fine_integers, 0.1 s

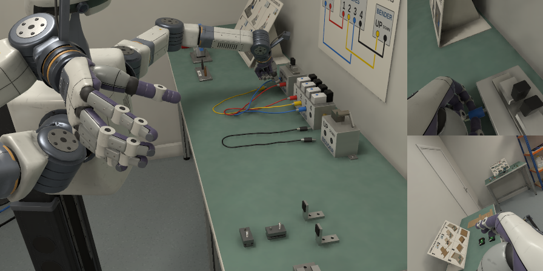R 343 -429 503, 94 -6 -35, -4 -100 7, 96, tips 15 -12 123, 21 106 124, 4 106 125, -13 107 122, -28 104 102. L 495 732 30, 40 -7 -92, 28 -94 19, 0, tips 17 -36 105, 18 -59 107, 6 -43 68, -10 -40 60, -21 -40 54. Base. Camera 467 -868 734, -15 85 -50, 99 13 -7
34256,-42942,50339,25135,124,17480,9600,1495,-1194,12309,2112,10564,12424,395,10618,12530,-1255,10668,12163,-2811,10437,10222,49450,73170,3040,29117,4746,5844,10,1739,-3588,10517,1838,-5874,10710,642,-4324,6775,-967,-4015,5989,-2124,-3986,5422,0,0,0

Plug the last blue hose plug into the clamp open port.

34353,-42909,50321,25141,127,17470,9600,1493,-1193,12310,2113,10562,12425,394,10616,12531,-1256,10666,12164,-2811,10436,10223,50160,73153,3142,29103,4710,5866,0,2066,-5506,9321,2238,-3983,9462,642,-4324,6475,-967,-4115,5689,-2124,-4086,5222,0,0,0
